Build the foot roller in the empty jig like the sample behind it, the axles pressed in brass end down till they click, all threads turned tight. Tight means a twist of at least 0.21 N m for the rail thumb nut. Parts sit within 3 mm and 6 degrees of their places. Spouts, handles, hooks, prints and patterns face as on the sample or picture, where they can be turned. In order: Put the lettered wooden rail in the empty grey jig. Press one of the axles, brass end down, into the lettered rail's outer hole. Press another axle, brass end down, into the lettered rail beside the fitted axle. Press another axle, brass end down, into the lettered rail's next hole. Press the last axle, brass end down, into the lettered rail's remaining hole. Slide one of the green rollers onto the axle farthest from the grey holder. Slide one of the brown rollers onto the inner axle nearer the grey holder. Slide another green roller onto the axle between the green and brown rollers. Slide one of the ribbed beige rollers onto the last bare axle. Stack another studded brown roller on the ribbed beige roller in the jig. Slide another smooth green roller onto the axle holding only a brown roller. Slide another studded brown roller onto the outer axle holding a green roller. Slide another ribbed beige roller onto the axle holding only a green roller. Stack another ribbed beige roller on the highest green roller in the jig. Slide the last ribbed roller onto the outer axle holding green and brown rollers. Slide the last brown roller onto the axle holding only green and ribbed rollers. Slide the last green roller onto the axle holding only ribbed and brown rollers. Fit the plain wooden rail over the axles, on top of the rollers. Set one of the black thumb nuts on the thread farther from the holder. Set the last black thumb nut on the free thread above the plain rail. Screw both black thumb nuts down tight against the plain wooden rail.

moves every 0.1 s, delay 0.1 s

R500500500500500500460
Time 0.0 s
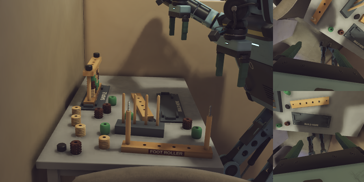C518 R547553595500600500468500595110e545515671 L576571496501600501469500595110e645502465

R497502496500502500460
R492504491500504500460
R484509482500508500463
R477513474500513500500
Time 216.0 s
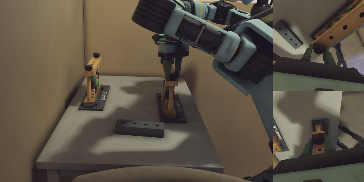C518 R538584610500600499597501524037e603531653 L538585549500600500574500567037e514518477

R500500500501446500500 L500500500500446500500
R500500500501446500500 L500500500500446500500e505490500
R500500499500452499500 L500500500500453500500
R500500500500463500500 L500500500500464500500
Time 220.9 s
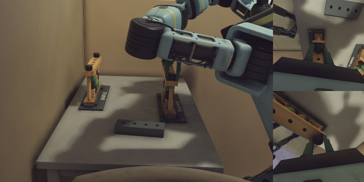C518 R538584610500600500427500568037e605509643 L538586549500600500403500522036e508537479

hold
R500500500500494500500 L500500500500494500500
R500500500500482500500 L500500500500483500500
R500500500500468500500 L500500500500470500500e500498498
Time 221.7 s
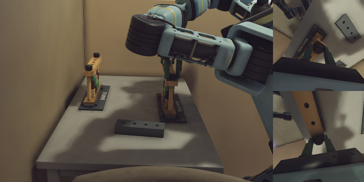C518 R538584610500600499400500499037e605514646 L538586549500600500413500450037e509534478

R500500500500446500500 L500500500500447500500
R500500500500445500500 L500500500500446500500e502492499
R499500500500445500500 L500499500500446500500e502494501
R499501500500446500500 L500500500500446500500
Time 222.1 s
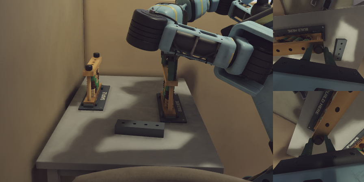C518 R538584610500600499434499425037e605519649 L538586549500600500477500403037e510531478

R500501500500446500500 L500500500500446500500e502493500
R501500500500446501500 L500500500500447500500
R500500500500445501500 L500500500500446499500e503492500
R500500500500445500500 L500500500500446499500
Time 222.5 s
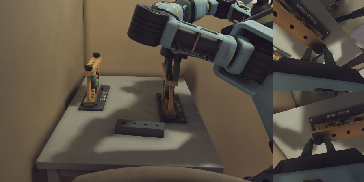C518 R538584610499600499510499401037e604524651 L538586549500600500555500417037e511527478

R500500500500446500500e498507501 L500500500500446500500e503491500
R500500500500445500500 L500500500499446500500
R500500500500445500500 L500500500499446500500e502492499
R500500500500446500500 L500499500500446500500
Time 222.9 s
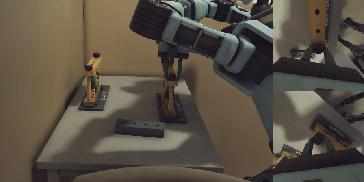C518 R538584610500600499581500441037e604528653 L538586549501600499599499484037e512523478

R500500499500446500500 L500500500500446500500e503492499
R500500500501446500500 L500500500500447500500
R500500500500446500500e499505500 L500500500500447500500e504490500
R500501500500445500500 L500500500500446500500
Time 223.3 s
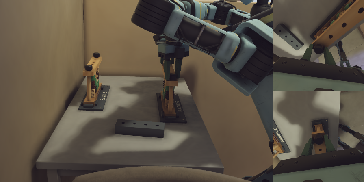C518 R538584610500600499598500519037e603531653 L538586549501600500579500561037e514519477

R500500500500445500500 L500500500500446500500e504491500
R500500500500446500500 L500500500500447500500
R500500500500446500500 L500500500500447500500
R500500500501451500500 L500500500500452500500e504491499
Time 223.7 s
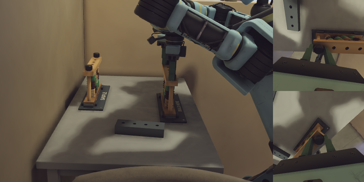C518 R538584610500600499552501585037e603534654 L538586549501600500510500600037e516515478

R500500500500462500500 L500500500500463500500
R500500499500475500500 L500500500500476500500
R500500500500489500500
L500500500500498500500
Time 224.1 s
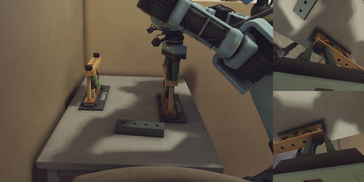C518 R538584610500600499505501600037e602536654 L538586549501600500462500593037e518511478

hold
hold
R500500500500500500480 L500500500500500500480
hold
hold
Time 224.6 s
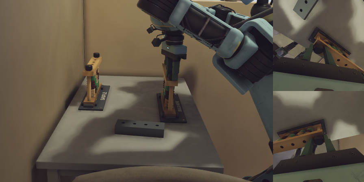C518 R538584610500600499504501600035e602536654 L538586549501600500462500592029e518511478

L500500500
R500500499500508500500 L500500500500507500500
R500500499500522500500e499495498 L500500500500518500500
R500500499500535500500 L500500500500531500500
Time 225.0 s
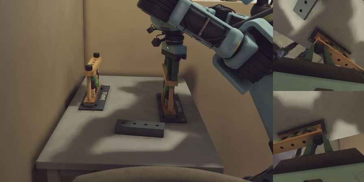C518 R538584610500600499509501600029e602536654 L538586549501600500466500594029e518511478

R500500499500547500500 L500500500500544500500e494511499
R500500499500553500500 L500500500500551500500
R500500499500554500500e501492499 L500500500500554500500e494512499
R500500499500554500500 L501500500500554500500
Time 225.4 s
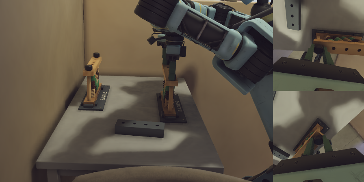C518 R538584610500600499568500573029e603534654 L538586549501600500526500597029e516515477

R500500499500555500500 L500500500500554500500e495512500
R500500499500554500500 L500500501500554500500
R500500499500554500500e501492498 L500500501500554500500
R500500499500555500500 L500500501500554500500e495511500
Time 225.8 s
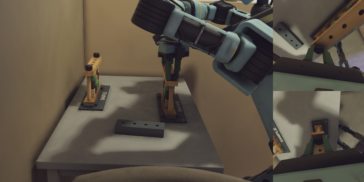C518 R538584610500600499600500499029e603531653 L538586549500600500589500547029e513520477

R499500499500555500500 L500500500500555500500
R499500500500555500500 L500500500500555500500
R500500500500554501500e502490498 L500500500500554500500e497510501
R500500500500555501500 L500500500500554500500
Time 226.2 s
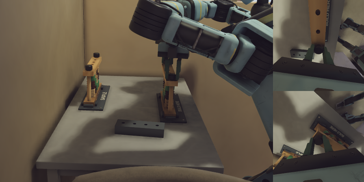C518 R538584610500600499567499426029e603528652 L538586549501600500594499466029e512524477

R499500500500554501500 L500500500500554500500e497510501
R499500500500554500500e501489496 L500500501500554500500
R499500500500555500500 L500500501500555500500
R499500501500550501500 L500500501500548500500e498507502
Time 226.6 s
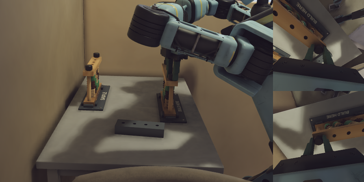C518 R538584610500600499490499401029e604523651 L538586549500600500539500408029e510528478

R500500501500542501500 L500500501500537500500
R500500501500538500500 L500500500500533500500
R499500500500540500500e501490495 L500500500500538500500e498506500
R500500500500539500500 L500500500500539500500
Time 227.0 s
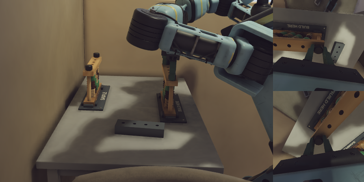C518 R538584610500600499430499429029e604520650 L538586549500600500477500403029e510530478

R500500501500536500500 L500500500500536500500
R500500501500531500500 L500500500500531500500e499505501
R500500501500527500500 L500500500500527500500
R500500501500523500500 L500500500500523500500
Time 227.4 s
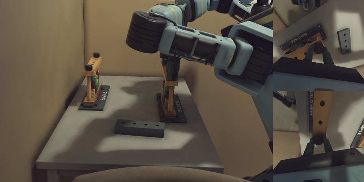C518 R538584610500600499403500475029e605516648 L538586549500600500431500428029e509533478

R500500501500520500500 L500500500500519500500
R499500501501514500500 L500500500500514500500e499504500
R499500501501507500500 L500500500500508500500
R500500500500498500500 L500500500500498500500
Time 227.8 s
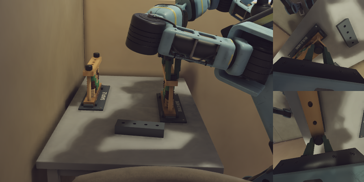C518 R539584610500600500400500502029e605515647 L538586549500600500414500449029e509534478

hold
hold
hold
hold
R500500500500507500500 L499500500500507500500
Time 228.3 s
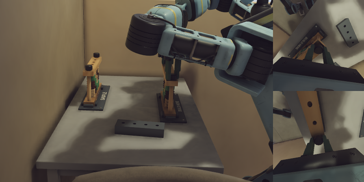C518 R538584610500600500400500501029e605515647 L538586549500600500415500448028e509534478

R500500500500515500500 L499500500500515500500
R500500500500520500500 L500500500500520500500
R500500500500522500500 L500500500500522500500
R500500500500522500500 L500500500500522500500
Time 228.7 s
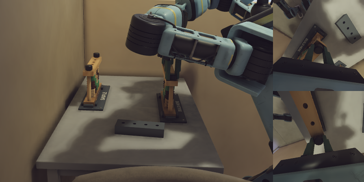C518 R539584610500600500401500517029e605514647 L538586549500600500407500462029e509534478

R500500500500520500500 L500500500500519500500
R500500500500513500500 L500500500500512500500
hold
hold
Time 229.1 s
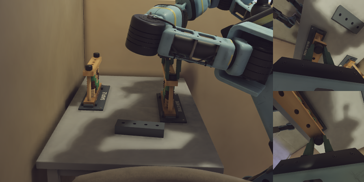C518 R539584610500600500409500541029e605513646 L538586549500600500401500487029e509534478

L500500500500506500500e499505501
L500500500500513500500
L500500500500515500500
L500500500500514500500
